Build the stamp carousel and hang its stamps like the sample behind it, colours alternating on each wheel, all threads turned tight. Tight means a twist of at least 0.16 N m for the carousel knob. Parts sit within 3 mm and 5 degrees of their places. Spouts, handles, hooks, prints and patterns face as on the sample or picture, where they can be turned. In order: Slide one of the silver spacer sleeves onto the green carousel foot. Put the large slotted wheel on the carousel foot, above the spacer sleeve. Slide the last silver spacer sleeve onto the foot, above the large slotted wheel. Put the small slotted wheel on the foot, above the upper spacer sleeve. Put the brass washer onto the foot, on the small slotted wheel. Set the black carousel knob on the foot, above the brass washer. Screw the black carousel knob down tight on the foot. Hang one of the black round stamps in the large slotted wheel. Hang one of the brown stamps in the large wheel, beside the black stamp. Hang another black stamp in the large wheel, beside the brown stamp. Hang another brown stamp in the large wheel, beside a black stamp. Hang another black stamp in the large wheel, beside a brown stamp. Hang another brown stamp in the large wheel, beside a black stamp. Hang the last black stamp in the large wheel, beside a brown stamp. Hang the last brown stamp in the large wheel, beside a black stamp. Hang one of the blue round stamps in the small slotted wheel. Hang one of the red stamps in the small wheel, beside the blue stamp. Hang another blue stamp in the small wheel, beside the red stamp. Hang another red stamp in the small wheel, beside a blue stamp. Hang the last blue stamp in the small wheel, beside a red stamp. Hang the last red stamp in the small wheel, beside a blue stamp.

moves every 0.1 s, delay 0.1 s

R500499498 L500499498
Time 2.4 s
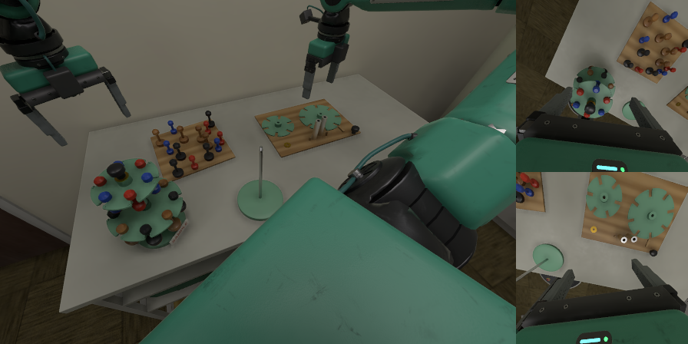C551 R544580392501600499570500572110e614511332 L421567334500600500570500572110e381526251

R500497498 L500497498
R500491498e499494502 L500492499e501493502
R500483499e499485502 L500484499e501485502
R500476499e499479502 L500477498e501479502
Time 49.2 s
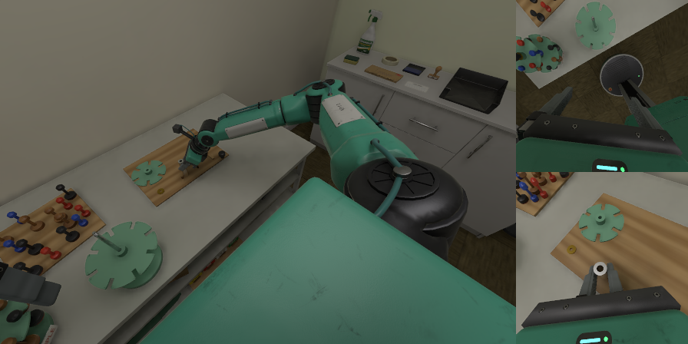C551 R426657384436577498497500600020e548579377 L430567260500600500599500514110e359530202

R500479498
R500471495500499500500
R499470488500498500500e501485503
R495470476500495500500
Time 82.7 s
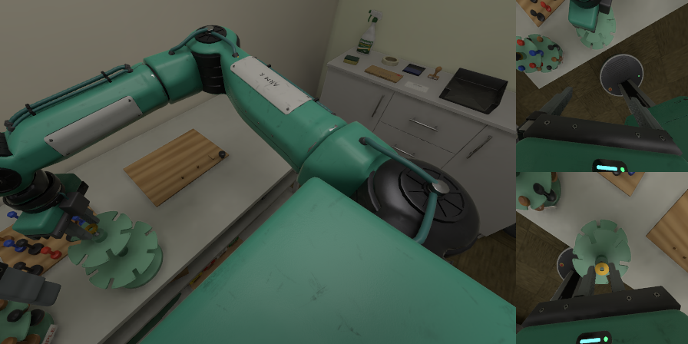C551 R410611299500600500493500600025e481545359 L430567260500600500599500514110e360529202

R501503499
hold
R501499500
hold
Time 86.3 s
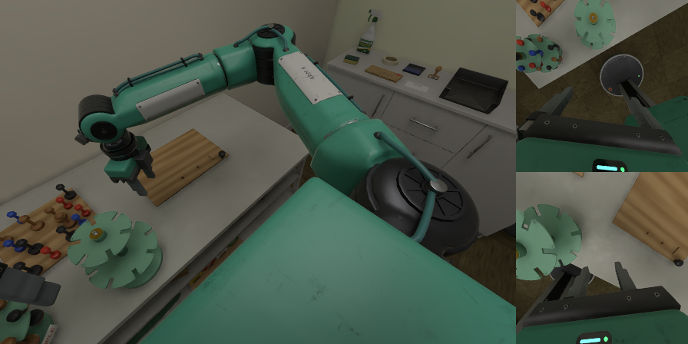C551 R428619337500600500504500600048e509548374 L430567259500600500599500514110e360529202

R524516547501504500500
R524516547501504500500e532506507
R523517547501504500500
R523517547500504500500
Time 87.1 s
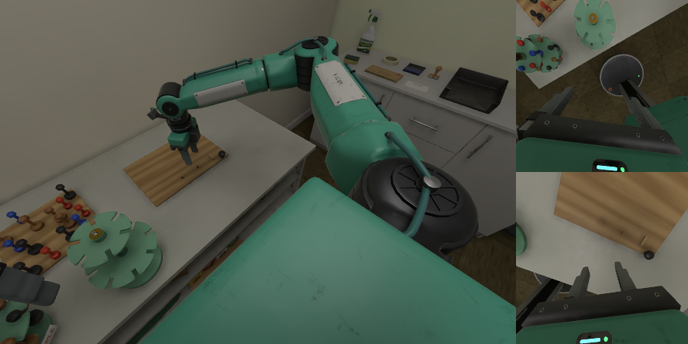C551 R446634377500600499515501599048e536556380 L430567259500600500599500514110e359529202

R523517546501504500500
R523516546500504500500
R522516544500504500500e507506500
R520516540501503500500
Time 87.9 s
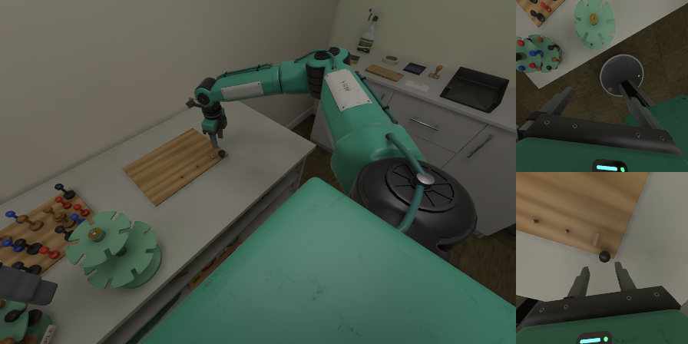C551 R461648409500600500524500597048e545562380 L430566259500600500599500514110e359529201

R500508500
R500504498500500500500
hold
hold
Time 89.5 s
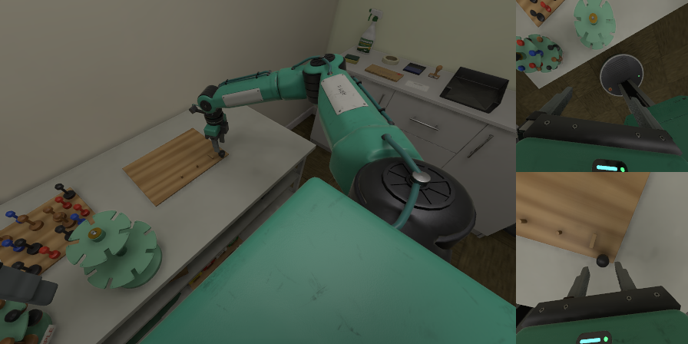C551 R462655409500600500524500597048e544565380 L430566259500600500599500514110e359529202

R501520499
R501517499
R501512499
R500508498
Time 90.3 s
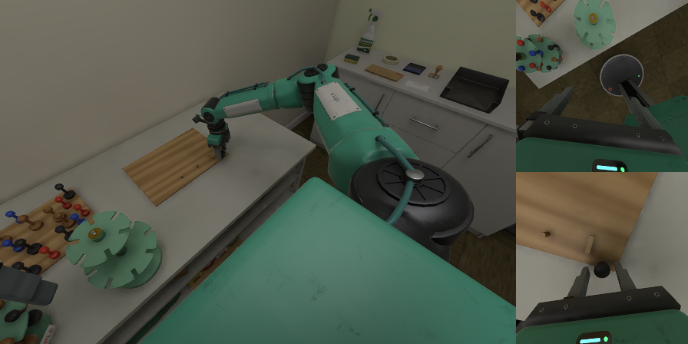C551 R462665409500600500524500597048e542571379 L430566259500600500599500514110e359529202

hold
hold
R500499499
hold
R500499499500500500493
R500499499500500500504
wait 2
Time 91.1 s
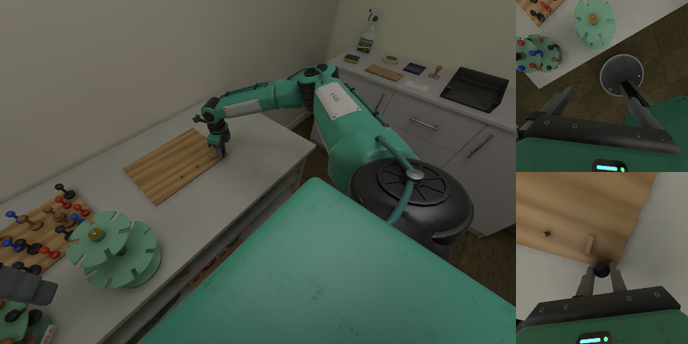C551 R462665409500600500524500597029e542571379 L430566259500600500599500514110e359529202

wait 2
R500489498
R499479497e503489501
R496471490501497500500e502485502
R492470480500492500500e502486501
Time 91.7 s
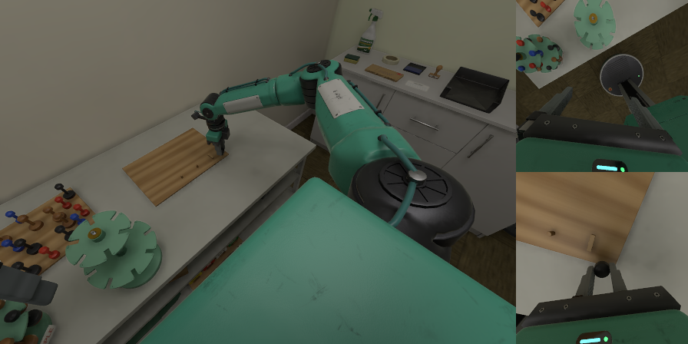C551 R462659409500600500524500597029e543568379 L430566259500600500599500514110e359529201

R486472468500487500500e498488501
R481474459500484500500e493490501
R478475453500482499500e487489501
R477474452500482500500
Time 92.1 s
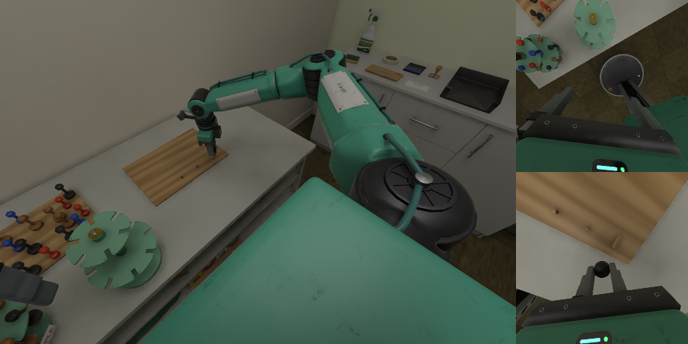C551 R455648395500600500505500600029e543563380 L430566259500600500599500514110e359529202

R478474452500481500500
R478474452499481500500
R478474452499481500500
R478474452500482500500e474488499
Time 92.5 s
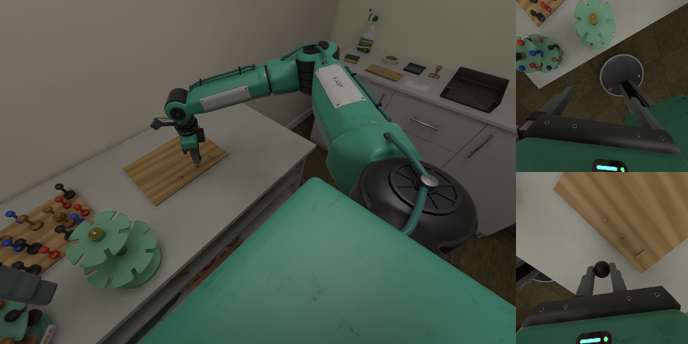C551 R446638375500600500477500597029e537559380 L430565259500600500599500514110e359529202

R477474452500482500500e471486497
R478474452500481500500
R478474452500481500500
R478474453500482500500
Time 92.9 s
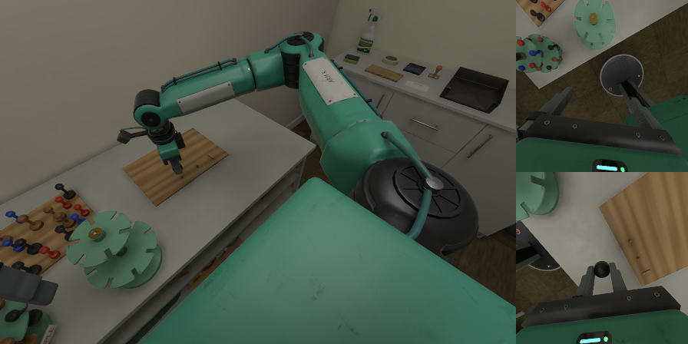C551 R437627356500600500452500588029e527554379 L430566260500600500599500514110e360529202

R478474452500481500500e464488491
R479474452500481500500e463486489
R479474452500481500500e464488488
R478474453499482500500e463490486
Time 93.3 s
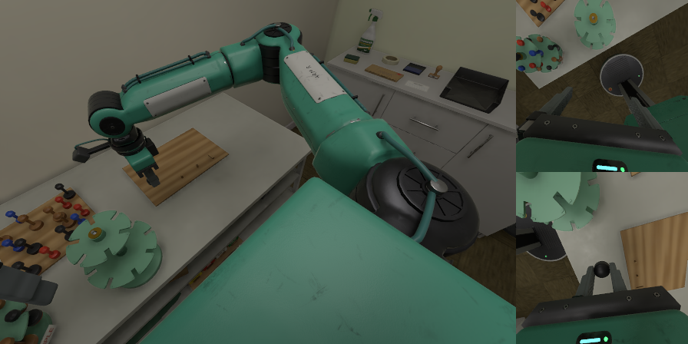C551 R428617336500600501430499571029e513548375 L430566260500600500599500514110e360529202

R478475453499482500500e463489484
R478475453500482500500
R480475454500482500500
R481476456500483500500
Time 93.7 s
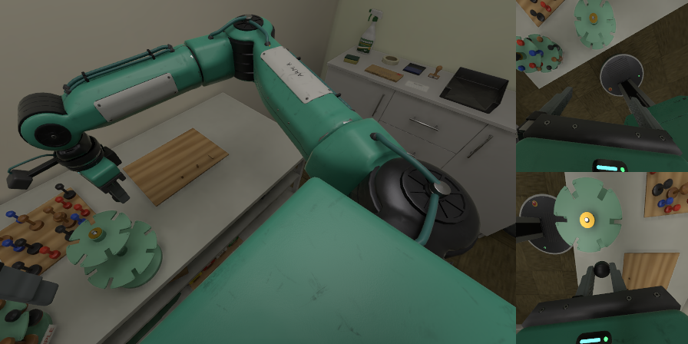C551 R418607317500600500414500550029e497543369 L430566259500600500599500514110e360529202

R483479462500485500500
R487484469500487500500e476490482
R491492478500491501500e483495487
R495499485500494501500e489501492
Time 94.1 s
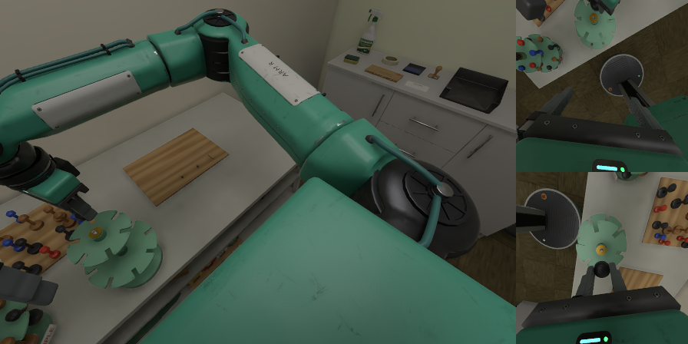C551 R411599302501600500405500531029e485539360 L430566260500600500599500514110e360529202

R498505493
R500508498499499500500
R501506500
hold
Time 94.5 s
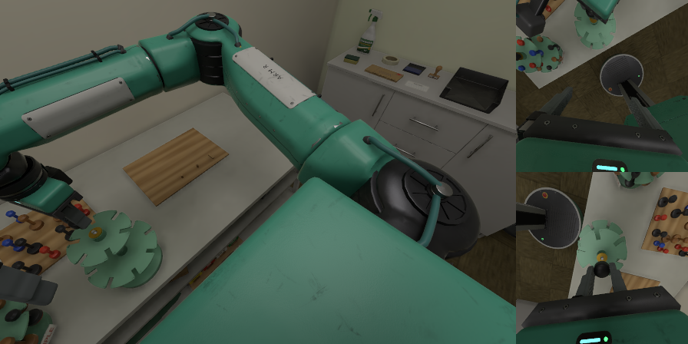C551 R410601299500600500404500528029e482540358 L430566260500600500599500514110e360529202

hold
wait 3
R502500501
hold
hold
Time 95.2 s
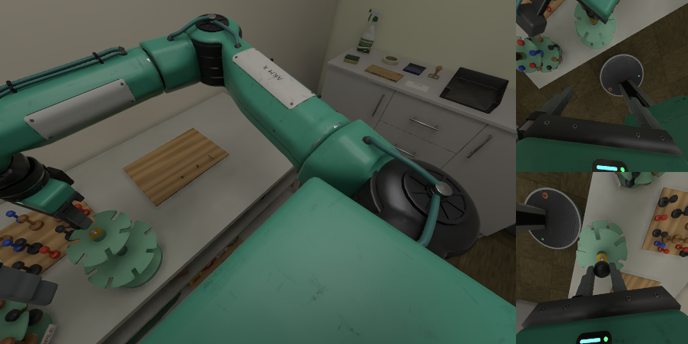C551 R410601299500600500404500528029e482541358 L430566260500600500599500514110e360529202

hold
R502503500
R502507500
R502509500
R502508500
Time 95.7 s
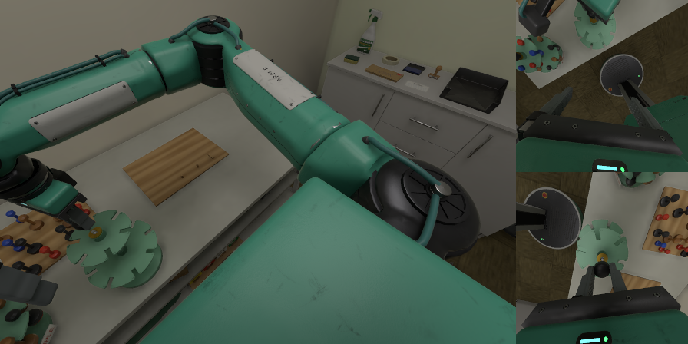C551 R410603300500600500404500528029e482542359 L430566260500600500599500514110e360529202

R502507500
R502506500
hold
hold
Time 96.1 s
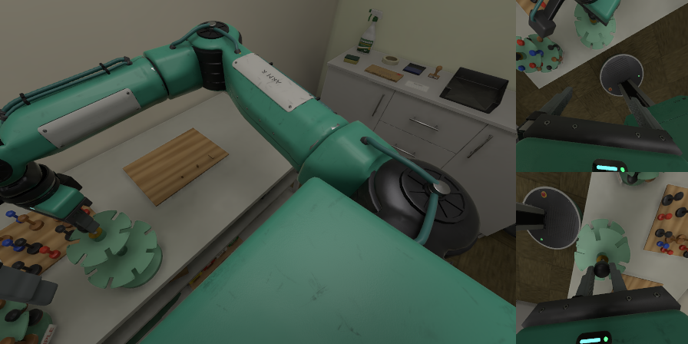C551 R411607300500600500404500528029e482544359 L430566260500600500599500514110e360529202

hold
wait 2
R500500499
R500501498
R500502498
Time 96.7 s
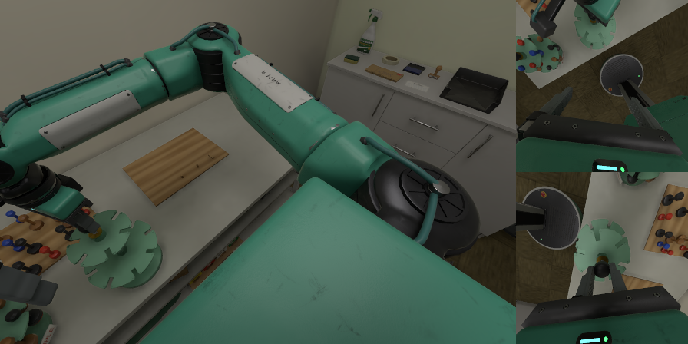C551 R410607299500600500404500528029e482544359 L430566260500600500599500514110e360529202

R501502499
R501503500
R501503500
hold
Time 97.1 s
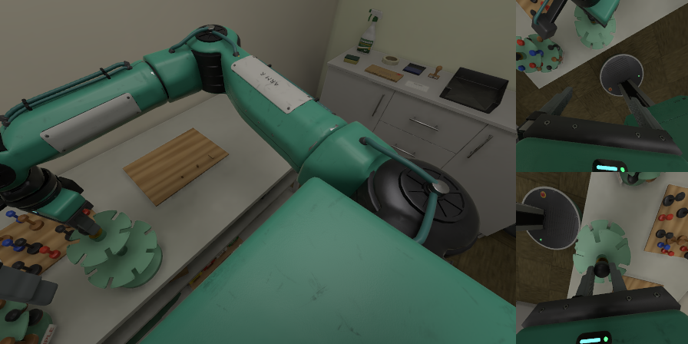C551 R410609299500600500404500528029e481545359 L430566260500600500599500514110e360529202

hold
R502499500
hold
R502499500501503500500
R502499500500521500500e498496498
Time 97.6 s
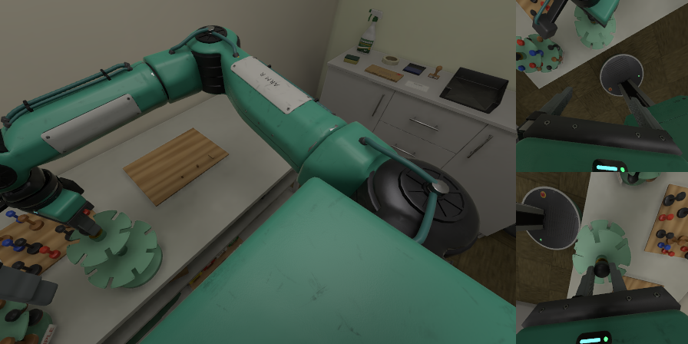C551 R410609299500600500404500528029e481545359 L430566260500600500599500514110e360529202

R502499500500540500500
R502499499500550500500
R502499499500552500500e500496499
R502499499500552500500
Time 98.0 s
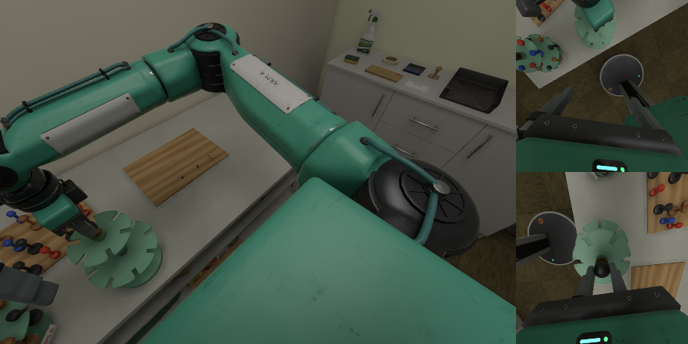C551 R410609299500600500427500569029e481544358 L430566260500600500599500514110e360529202

R502499499500553500500
R502499499500553500500e500494499
R502499499500552500500
R502499499500552500500
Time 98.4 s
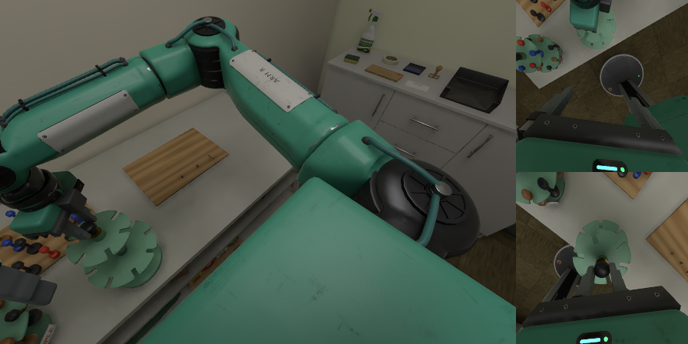C551 R410609299500600500495500600029e481541358 L430565259500600500599500514110e360529202

R502499499500553500500e500495499
R502499499500552500500
R502499499500552500500
R502499499499553501500e499495498
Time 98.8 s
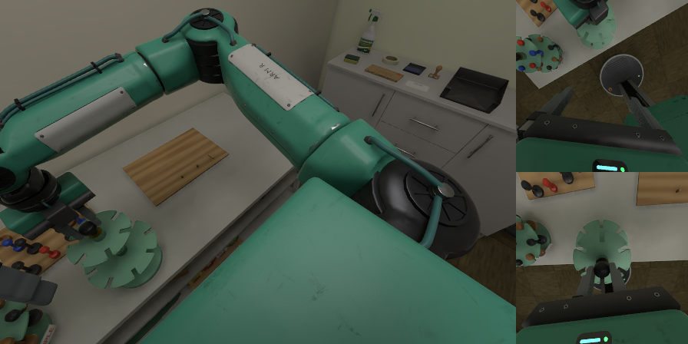C551 R410609299500600500565500576029e481538357 L430566259500600500599500514110e360529202

R501499499499553501500
R501499499500552500500
R501499499500552501500e499492497
R501499499499552501500
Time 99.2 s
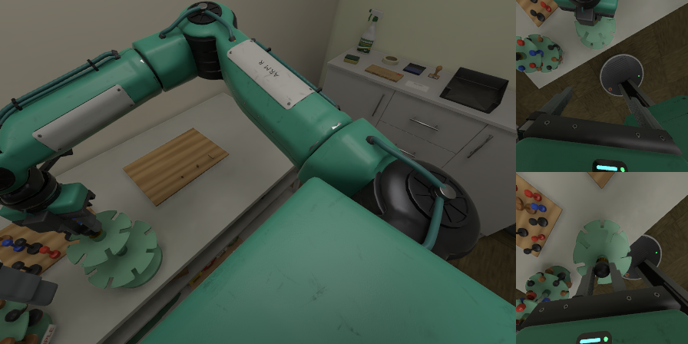C551 R410609299501600500599499511029e481536356 L430566259500600500599500514110e360529202

R501499499499549501500
R501499499500532501500
hold
hold
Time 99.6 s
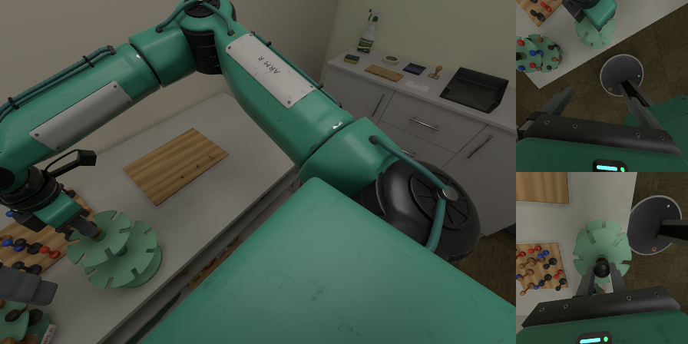C551 R410609299501600500586500449029e481533355 L430566259500600500599500514110e360529202

hold
R501499499500500501511
hold
hold
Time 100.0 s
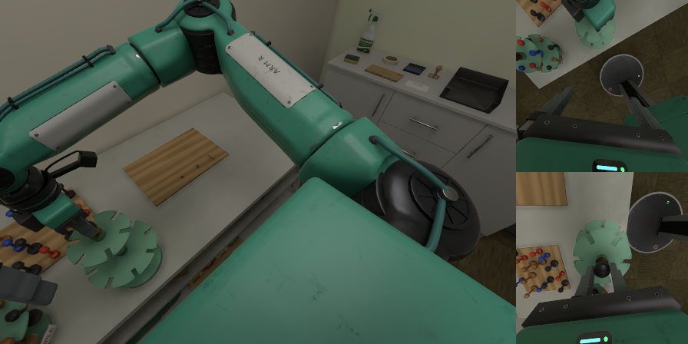C551 R410609299500600500585500447039e481533355 L430566259500600500599500514110e360529202

R501499500500499500500
R501499500500487500500e499502500
R502499500500466500500
R502499500500451500500e500507502
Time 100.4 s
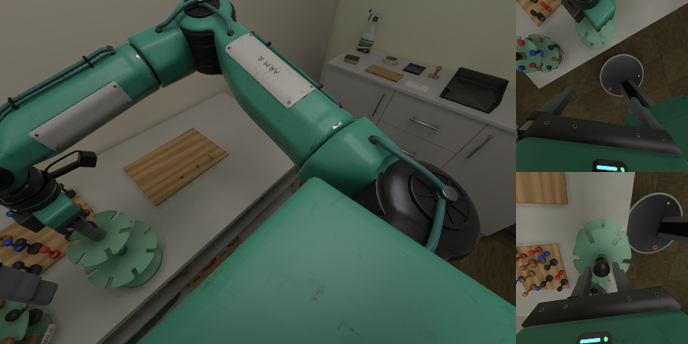C551 R410609299500600500588500453040e481533356 L430566260500600500599500514110e360529202

R502500501500445500500
R501499500500444500500
R502499500500444500500e500508502
R502499500501445501500
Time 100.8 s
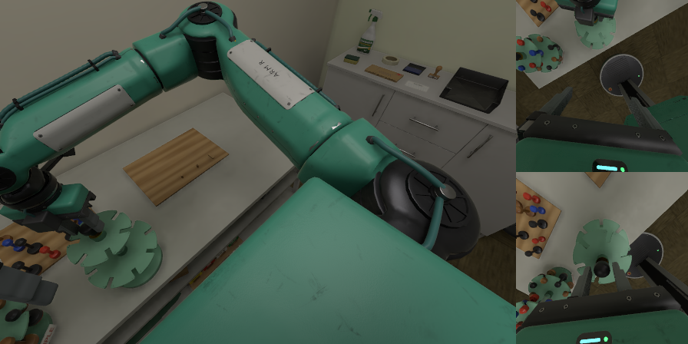C551 R410609299500600500596500526040e481537357 L430566260500600500599500514110e360529202

R502499500501445501500
R501500500500444500500
R501500501500444499500e499508501
R501499500501444500500
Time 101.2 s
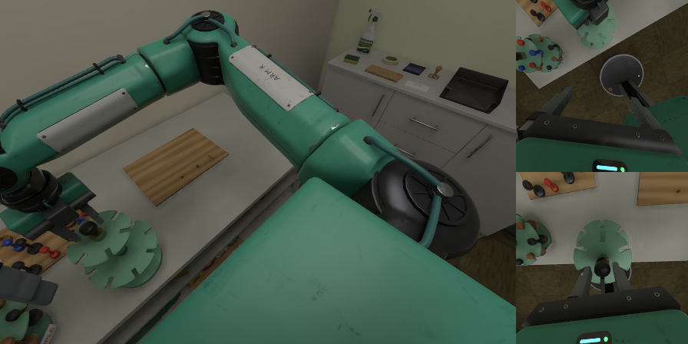C551 R410609299500600500548500588040e481540358 L430566260500600500599500514110e360529202

R502499500501444500500
R502499500500444500500e500506501
R501499500500445500500
R501499500500445500500
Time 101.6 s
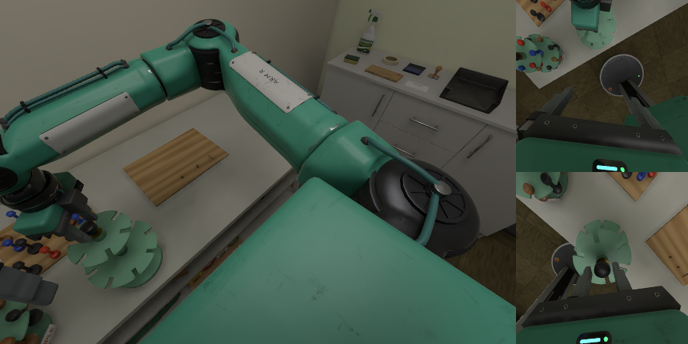C551 R410609299500600500470500595040e481542358 L430566260500600500599500514110e360529202

R502500499500444500500e499506500
R502499500500444500500
R501499500501444501500
R501499500501444501500e499505500
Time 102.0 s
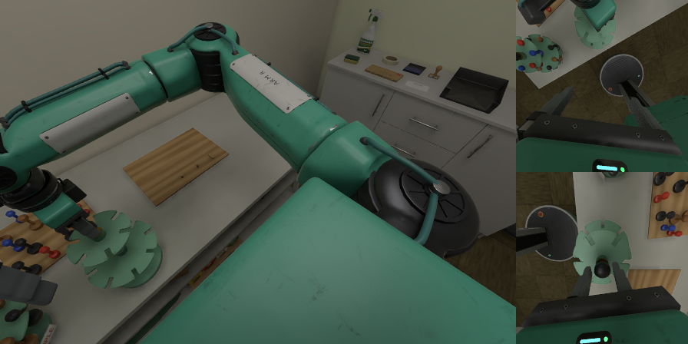C551 R410609299500600500410501544040e481544358 L430566260500600500599500514110e360529202

R502499500500444500500
R502499500500445500500
R501500500500445500500e498504499
R501499499501456500500
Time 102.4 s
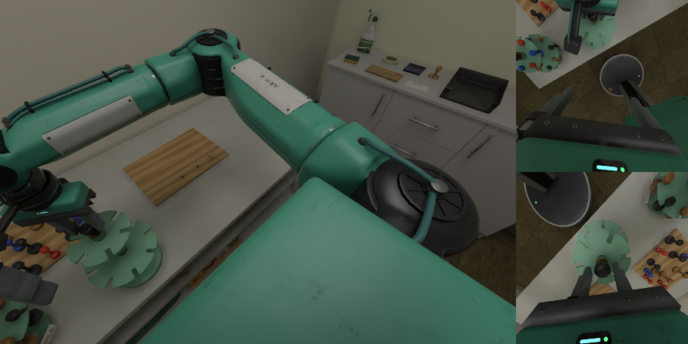C551 R410609299500600500406500467040e481547359 L430566260500600500599500514110e360529202

R501499499500477500500
hold
hold
R502499501500500501485
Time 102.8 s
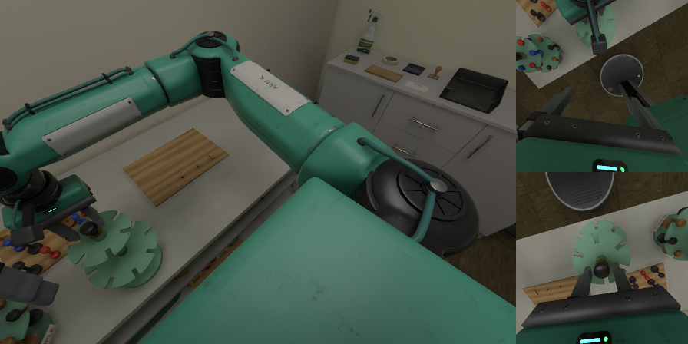C551 R410610299501600500427500432040e481547359 L430566260500600500599500514110e360529202

hold
hold
hold
R502499500500513500495
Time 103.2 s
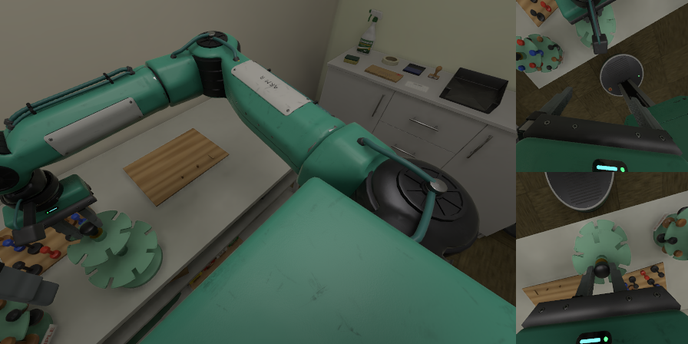C551 R410610299500600500427500432029e481547359 L430566260500600500599500514110e360529202

R501499500500534500500
R502499500500550500500e500495499
R502499500500555500500
R502499500500556500500
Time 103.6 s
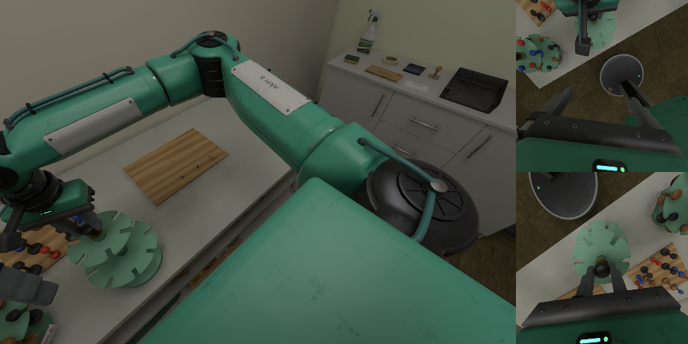C551 R410609299500600500405500467029e481546359 L430566260500600500599500514110e360529202

R502499500500556500500e499497499
R502499500500556500500
R502499500500556500500e499496499
R502499500499556500500
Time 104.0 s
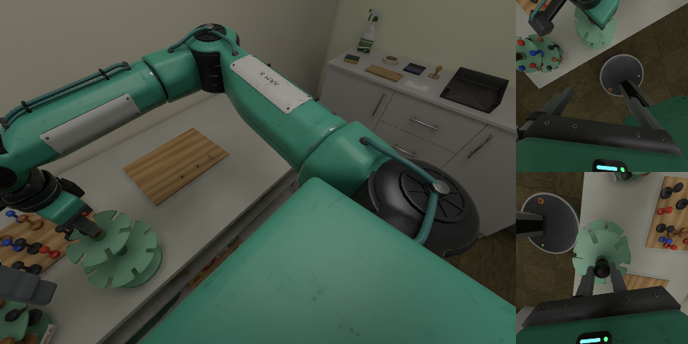C551 R410609299500600500411500546029e481544358 L430565260500600500599500514110e360529202

R502499500499556500500e500494499
R502499500500556500500
R502499500500556500500
R502499500499556500500e500495499
